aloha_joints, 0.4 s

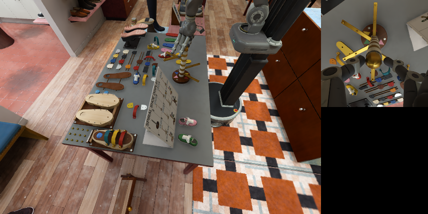R joints 18 27 49 110 -42 63 -30, 518 184 295, 0 0 -100, 56 83 0, 43, tips 0 -34 176, 30 125 157, 0 32 178, -30 120 161. Torso joints 826. Base. Camera 616 1067 858, 6 -54 -84, -100 -8 -1
[0.316, 0.472, 0.851, 1.926, -0.736, 1.099, -0.528, 0.28, 0.000, -0.034, 0.176, 0.030, 0.125, 0.157, 0.000, 0.032, 0.178, -0.030, 0.120, 0.161, 0.826, 0.000, 0.000, 0.000]

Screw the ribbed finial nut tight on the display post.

[0.429, 0.541, 1.011, 1.931, -0.868, 1.146, -1.314, 0.28, 0.000, -0.034, 0.176, 0.030, 0.124, 0.157, 0.000, 0.032, 0.178, -0.030, 0.123, 0.158, 0.826, 0.000, 0.000, 0.000]
